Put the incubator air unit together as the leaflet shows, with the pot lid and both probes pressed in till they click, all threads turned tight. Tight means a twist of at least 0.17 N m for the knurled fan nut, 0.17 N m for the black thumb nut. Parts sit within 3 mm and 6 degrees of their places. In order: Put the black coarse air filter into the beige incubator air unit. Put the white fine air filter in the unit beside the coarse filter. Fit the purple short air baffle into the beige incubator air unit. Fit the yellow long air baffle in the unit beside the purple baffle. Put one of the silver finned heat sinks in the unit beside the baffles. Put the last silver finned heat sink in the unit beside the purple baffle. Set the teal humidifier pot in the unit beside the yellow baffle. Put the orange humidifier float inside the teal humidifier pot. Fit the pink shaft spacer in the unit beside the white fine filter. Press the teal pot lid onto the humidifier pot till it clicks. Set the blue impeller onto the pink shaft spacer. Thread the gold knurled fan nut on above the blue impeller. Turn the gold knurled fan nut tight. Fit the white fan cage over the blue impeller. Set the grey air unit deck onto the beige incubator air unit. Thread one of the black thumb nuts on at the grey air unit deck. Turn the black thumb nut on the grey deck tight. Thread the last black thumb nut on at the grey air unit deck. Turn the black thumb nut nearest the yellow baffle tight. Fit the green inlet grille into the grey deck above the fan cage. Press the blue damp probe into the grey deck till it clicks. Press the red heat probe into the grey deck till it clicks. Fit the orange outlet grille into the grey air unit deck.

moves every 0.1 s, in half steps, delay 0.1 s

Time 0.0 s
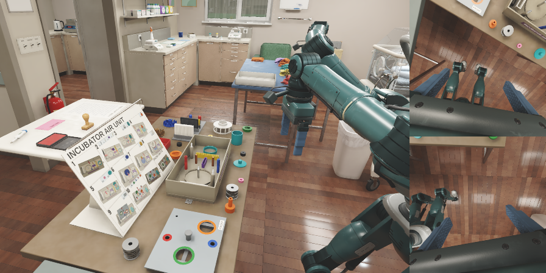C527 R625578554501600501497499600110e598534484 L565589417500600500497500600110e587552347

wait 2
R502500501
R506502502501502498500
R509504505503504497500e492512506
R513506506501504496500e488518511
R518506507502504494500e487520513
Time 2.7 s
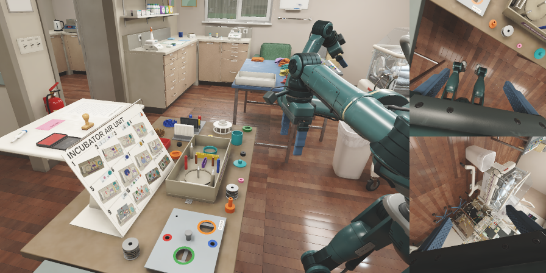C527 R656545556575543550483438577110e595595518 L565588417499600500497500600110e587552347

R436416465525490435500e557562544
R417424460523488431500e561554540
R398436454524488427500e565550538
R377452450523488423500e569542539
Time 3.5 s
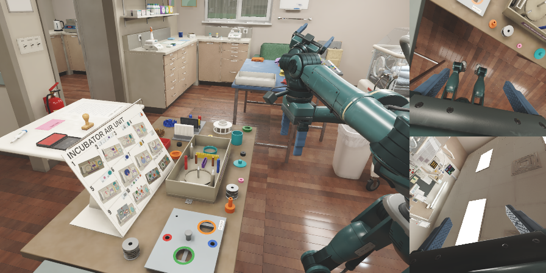C527 R609524535555439557419477553110e624612534 L565588417500600500497500600110e587552347

R289560382571504392500e576482537
R297572376579490399500
R331566384569474417500
R368552393555466431500
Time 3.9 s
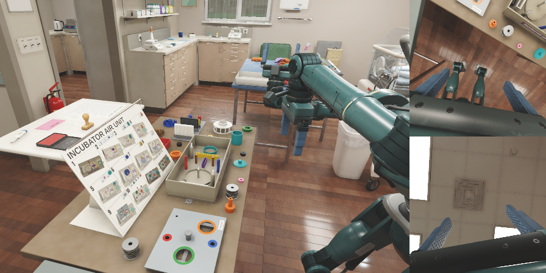C527 R568538511493401515415514550110e635608540 L565589417500600500497500600110e587552347

R389540395547464440500
R411534395542468446500
R424536391542470449500
R440538391543474455500
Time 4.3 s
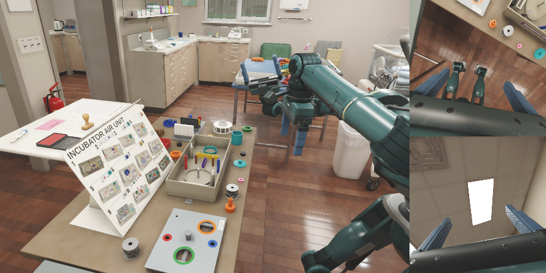C527 R546548489453415478415537538110e634605541 L565589417500600500497500600110e587552347

R452544392544478456500
R461552397543480458500
R468560404543482458500
R475566417544486459500e481482497
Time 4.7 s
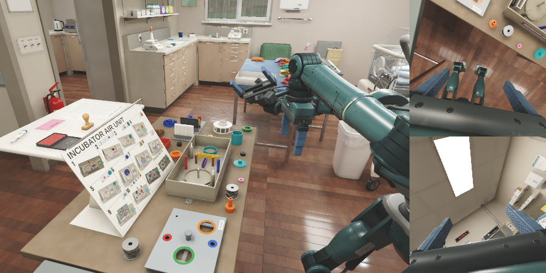C527 R536559468436444447424551539110e630603540 L565589417499600500497500600110e587552347

R483570429543490460500e482474500
R489572441545494462500e483478499
R494576454543496463500e483480499
R497576466542498465500e484484497
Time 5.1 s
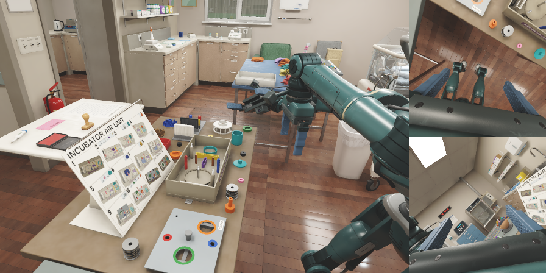C527 R533575455429483432437557552110e627599540 L565589417500600500497500600110e587552347

R499576479541502466500e484482497
R503574490540504468500e487480500
R507570501538506469500e487484497
R510566510537508471500e488484495
